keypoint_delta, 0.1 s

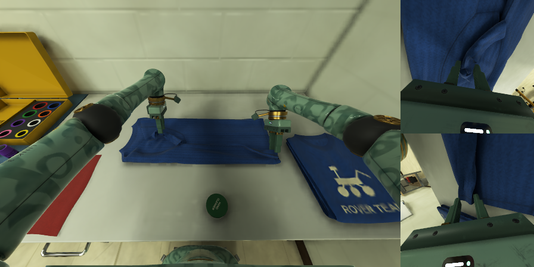R 311 460 322, 1 76 -65, -1 65 76, 30. L -182 456 430, 0 94 -34, 2 -34 -94, 30. Base. Head 0 49. Camera 1301, 0 75 66, 100 0 0

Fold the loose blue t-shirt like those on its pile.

R500491502500511510500506514 L499492500502508513502502515 B500500500 E500500
